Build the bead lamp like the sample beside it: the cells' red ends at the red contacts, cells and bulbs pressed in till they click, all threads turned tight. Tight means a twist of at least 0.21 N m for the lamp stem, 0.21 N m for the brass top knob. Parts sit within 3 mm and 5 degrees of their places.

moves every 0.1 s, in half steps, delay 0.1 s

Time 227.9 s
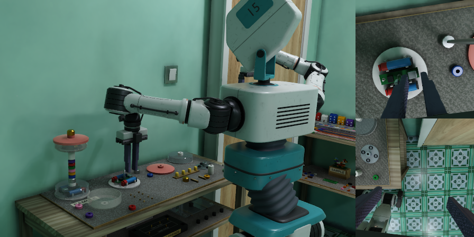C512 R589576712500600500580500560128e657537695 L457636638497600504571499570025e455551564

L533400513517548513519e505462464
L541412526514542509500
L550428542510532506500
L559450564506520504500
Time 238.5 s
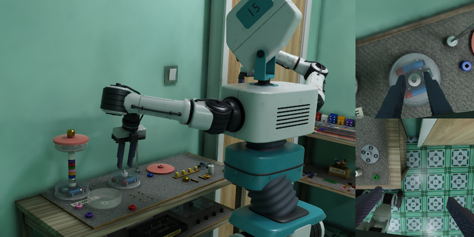C512 R589576712500600500580500560128e657537695 L450630634486597519579500561036e456548548

L514402539488490490500e510450560
L516400541488490490500e517446567
L516402543490490490500
L518416553490490490500
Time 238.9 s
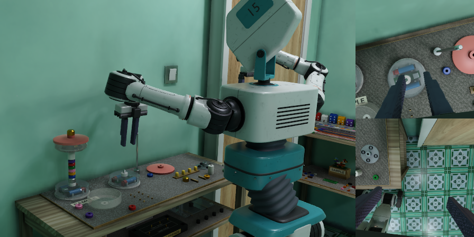C512 R589576712500600500580500560128e657537695 L453608642491599511575500566036e458538560

L521434567490492490500
L523464575490492492500
L521488571492492494500
L514502549496494496500
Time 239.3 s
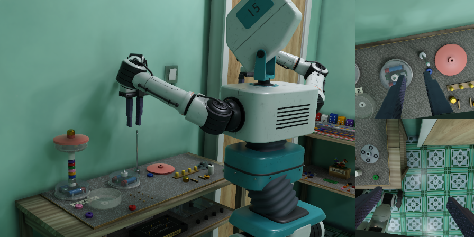C512 R589576712500600500580500560128e657537695 L458593656498600502570500571036e465532580

L507510524
hold
L498504502500500500500
hold
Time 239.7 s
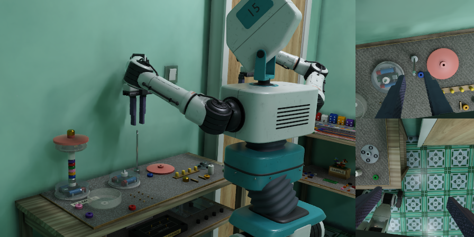C512 R589576712500600500580500560128e657537695 L460594663500600500569500573036e468533589

L500500500
hold
hold
hold
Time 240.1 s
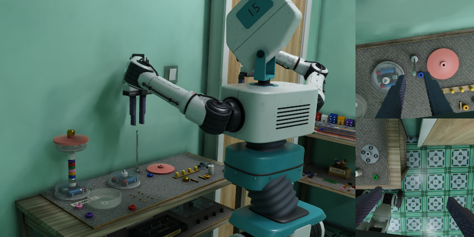C512 R589576712500600500580500560128e657537695 L460594663500600500569500573036e468533589

L500500498
hold
hold
hold
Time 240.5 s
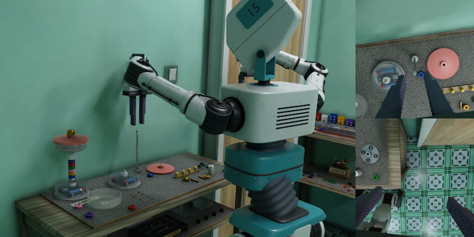C512 R589576712500600500580500560128e657537695 L460594663500600500569500573036e468533589

L498508500
L498520500
L500534500
L500542500
L500546500
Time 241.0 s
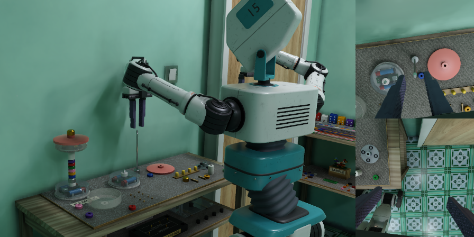C512 R589576712500600500580500560128e657537695 L460598663500600500569500573036e467535589

L500546500e494512496
L500536500
L500526500
L500514500
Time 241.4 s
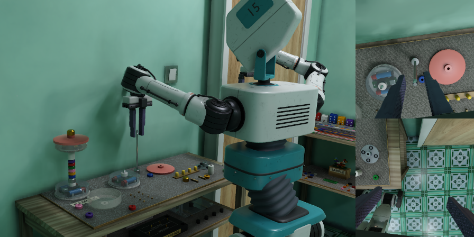C512 R589576712500600500580500560128e657537695 L460608663500600500569500573036e466538589

hold
hold
L500500500500500500464
hold
hold
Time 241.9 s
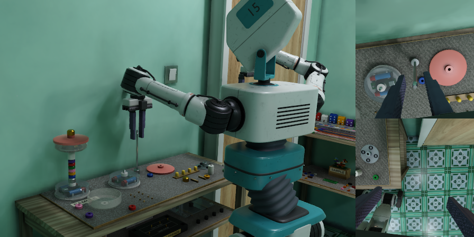C512 R589576712500600500580500560128e657537695 L460610663500600500569500573036e466539588

hold
hold
hold
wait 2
L500490500500498500500
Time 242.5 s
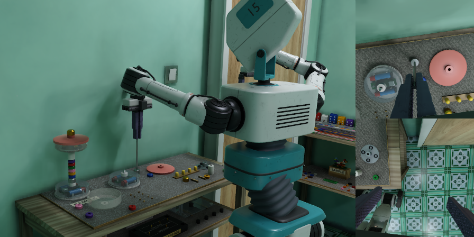C512 R589576712500600500580500560128e657537695 L460610663500600500569500573007e466539588

L500478500500494500500
L504466498500474500500
L506458496500452500500
L510458494500432500500
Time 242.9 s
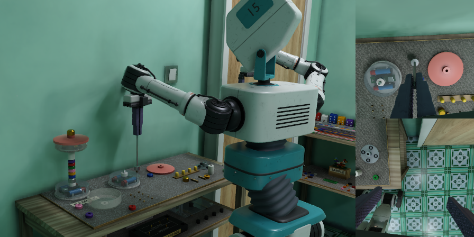C512 R589576712500600500580500560128e657537695 L460604663500600500557500582007e466537588

L512462492500416500500
L512464492500408500500e510468490
L512462492500406500500e512466490
L512462492500406500500e512470490
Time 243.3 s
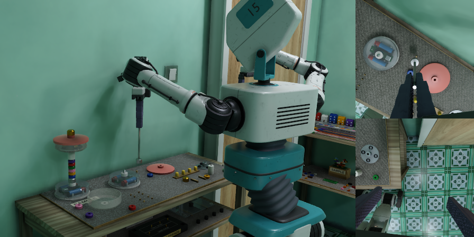C512 R589576712500600500580500560128e657537695 L463596661500600500496500600007e468531586

L512464492500406500500e510474490
L512464492500406500500e512472492
L512464492500408500500e514470491
L514464491500408500500e514470491
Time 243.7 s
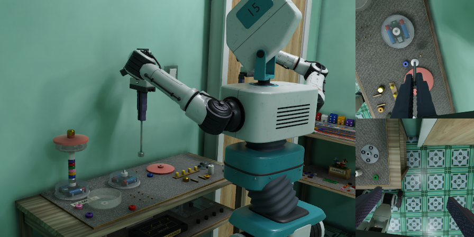C512 R589576712500600500580500560128e657537695 L465588659500600500431500573007e470524585

L512466492500406500500e516470491
L507472486500406500500
L501478480500406500500
L495488472500406500500
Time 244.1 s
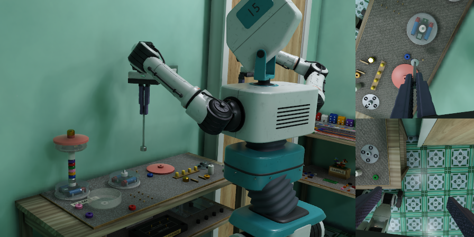C512 R589576712500600500580500560128e657537695 L467581656500600500400500510007e473518582

L491496464500406500500
L489498462500408500500e491494462
L489498462500408500500e485504463
L489500462500406500500e485506465
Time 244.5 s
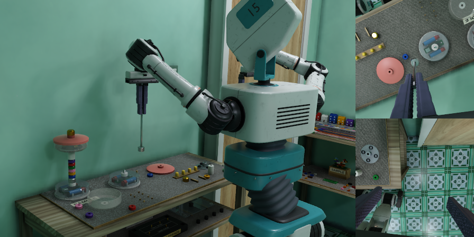C512 R589576712500600500580500560128e657537695 L465580649500600500419500442007e472515575

L489502464498406500500e487508466
L485506467498406500500e487508470
L479510473500406500500e487512472
L475514477500406500500e487514476
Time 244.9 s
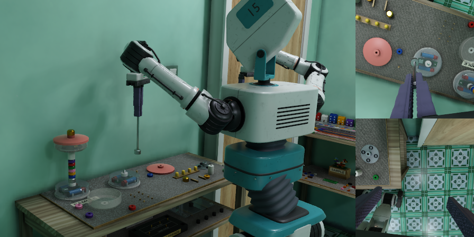C512 R589576712500600500580500560128e657537695 L462581641500600500477500403007e469516567

L473516477500406500500e485518481
L473518479500406500500e487516480
L473518479500408500500e491512482
L473518479498408500500e487518482
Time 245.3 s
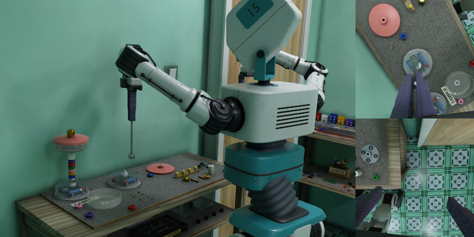C512 R589576712500600500580500560128e657537695 L456585636500600500547500412007e466520562

L475518479500412500500
L479524485500430500500
L486526489500450500500
L492524494498474500500
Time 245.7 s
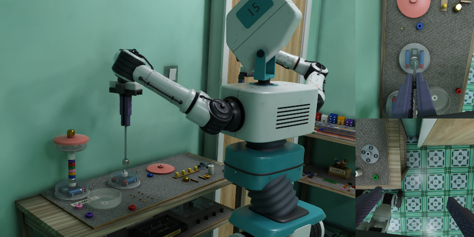C512 R589576712500600500580500560128e657537695 L451590632500600500588500453007e464523558

L498518498500492500500
L500510500500498500500
hold
hold
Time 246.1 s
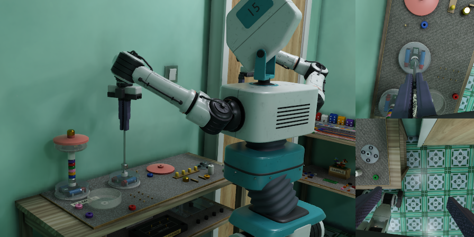C512 R589576712500600500580500560128e657537695 L451593632500600500592500460007e463524558

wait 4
L502500502
hold
hold
hold
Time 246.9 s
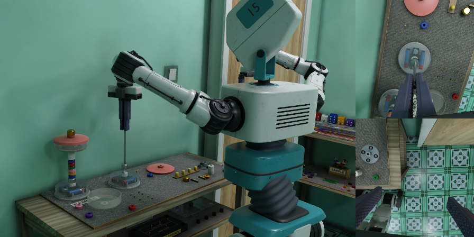C512 R589576712500600500580500560128e657537695 L451593632500600500592500460007e463524558

L500502498
L500504498
L500510498
L500514500
L500512500
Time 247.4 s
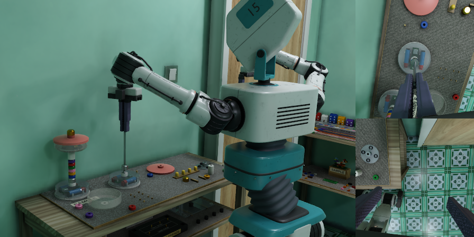C512 R589576712500600500580500560128e657537695 L451595632500600500592500460007e463525558

L500508500
hold
L500500500
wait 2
L500502500500504500500
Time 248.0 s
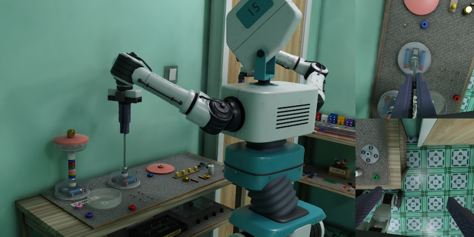C512 R589576712500600500580500560128e657537695 L451596632500600500592500460007e463525558

L500506500500516500500e494514496
L500506500500552500500
L500502500500588500500
L500502500500604500500
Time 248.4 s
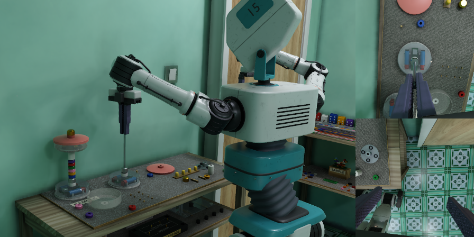C512 R589576712500600500580500560128e657537695 L451597632500600500583500444007e462528558

L500502500500606500500
L500502500500608500500
L500502500500608500500
L500502500500608500500
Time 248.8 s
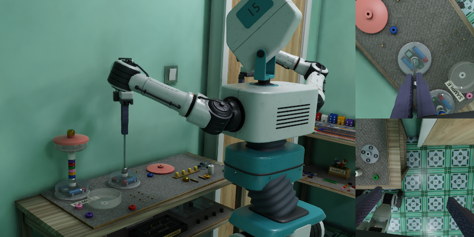C512 R589576712500600500580500560128e657537695 L451597632500600500516500401007e460531557

L500502500500608500500e498506500
L500502500500608500500
L502502500500608500500
L500502500500608500500
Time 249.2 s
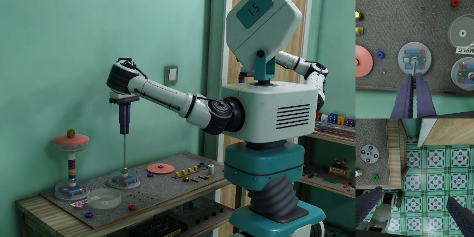C512 R589576712500600500580500560128e657537695 L451597632500600500438500421007e459533557

L500502500500608500500e498504502
L502502500500608500500
L502502500500608500500e500500500
L500502500500608500500
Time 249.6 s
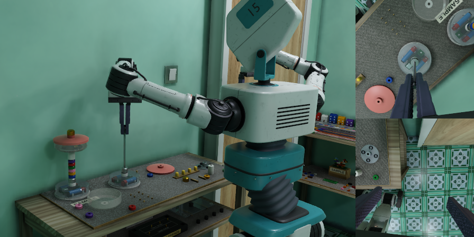C512 R589576712500600500580500560128e657537695 L451597632500600500400500492007e459535557

L502502500500608500500
L502502500500608500500
L500502500500608500500
L500502500500608500500e498506502
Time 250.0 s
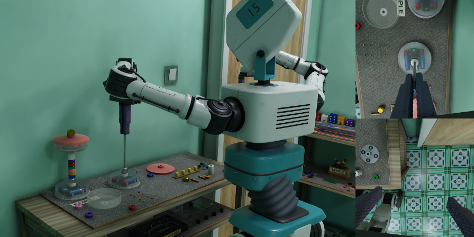C512 R589576712500600500580500560128e657537695 L451597632500600500427500568007e458537557

L500502500500608500500
L500502500500608500500
L500502500500606500500e498506502
L500502500500606500500
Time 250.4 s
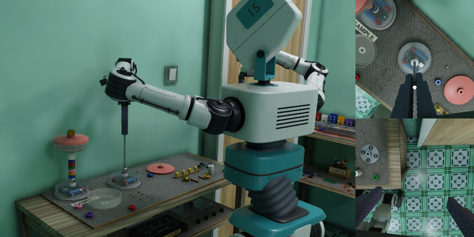C512 R589576712500600500580500560128e657537695 L451597632500600500500500600007e457539558

L500502500500606500500
L500502500500598500500
L500502500500582500510e500500498
L500502500500546500509
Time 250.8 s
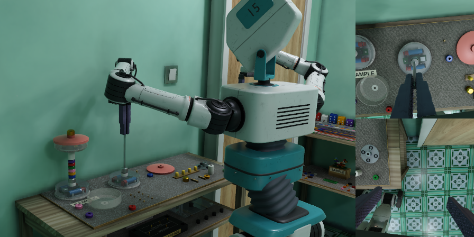C512 R589576712500600500580500560128e657537695 L451597632500600500571500570007e457541558

L500500500500516500500
hold
hold
hold
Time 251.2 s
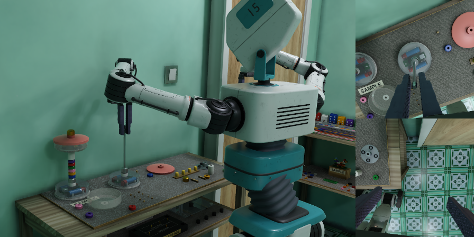C512 R589576712500600500580500560128e657537695 L451597632500600500585500553016e457540558

L500500500
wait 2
L500500500500464500500
L500500500500426500500
L500500500500406500500
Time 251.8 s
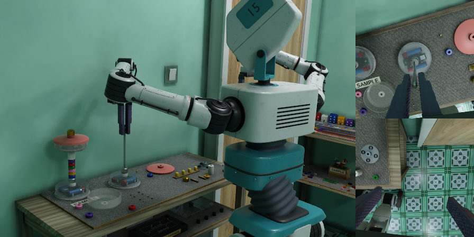C512 R589576712500600500580500560128e657537695 L451597632500600500573500569016e457540558

L500500500500394500500e502492500
L500500500500390500500
L500498500500390500500
L500500500500388500500e504488498
